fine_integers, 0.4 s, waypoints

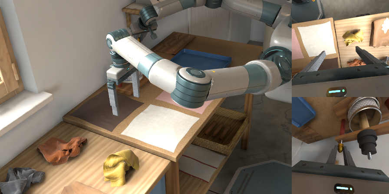R 832 -13 212, 56 -40 -73, 58 81 0, 24. L 528 533 228, 0 0 -100, 0 100 0, 128. Base. Camera -192 1446 990, 48 -69 -54, -85 -53 -7
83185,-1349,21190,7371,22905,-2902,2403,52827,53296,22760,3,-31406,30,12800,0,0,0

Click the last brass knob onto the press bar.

83171,-1371,20391,7406,22947,-2850,7,52885,53256,22748,4,-31414,9,12800,6,18,3
